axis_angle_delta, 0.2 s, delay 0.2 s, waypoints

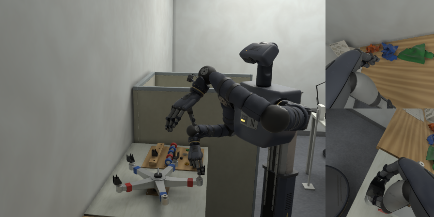R 248 -206 895, -18 13 -97, 57 82 0, 25, tips 14 26 124, 23 66 125, 6 66 125, -10 43 56, -22 42 51. L 546 95 1280, 0 0 -100, -100 0 0, 96, tips 15 12 123, 21 -106 124, 4 -106 125, -13 -107 122, -28 -104 102. Base. Camera 1134 1150 1672, -42 -87 -26, -90 43 0

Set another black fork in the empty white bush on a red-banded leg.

right position: 0.0 0.0 -1.5; rotation: -0.20 -0.67 0.72 0.1; gripper: 1.1; thumb: 0.3 3.3 -1.3; index: -0.2 -1.8 -0.6; middle: 0.0 -1.7 -0.7; ring: 0.0 0.0 0.0; little: 0.0 0.0 0.0
left position: 0.0 0.0 0.0
base: 0.0 0.0 0.0
